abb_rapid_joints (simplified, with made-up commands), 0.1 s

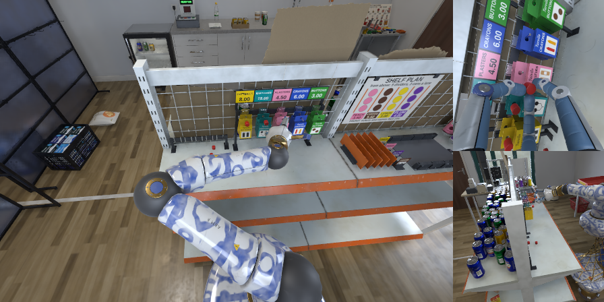R joints -63 72 -98 140 -35 -50 -77, 558 -140 204, 85 -41 -33, -22 28 -93, 10, tips 0 -13 133, 14 8 150, -7 6 130. Torso joints 557. Base. Camera 19 142 681, 68 -8 -73, -11 -99 0
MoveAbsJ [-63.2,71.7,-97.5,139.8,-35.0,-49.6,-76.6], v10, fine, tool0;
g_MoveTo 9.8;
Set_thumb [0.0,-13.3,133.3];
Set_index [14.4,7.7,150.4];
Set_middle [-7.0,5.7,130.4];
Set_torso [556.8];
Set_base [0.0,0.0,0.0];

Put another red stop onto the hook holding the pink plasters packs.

MoveAbsJ [-58.7,77.9,-97.0,138.8,-28.8,-54.3,-82.7], v300, fine, tool0;
g_MoveTo 0.0;
Set_thumb [0.0,-11.6,132.4];
Set_index [10.4,3.3,148.2];
Set_middle [-7.1,6.0,129.8];
Set_base [-0.1,0.0,0.0];
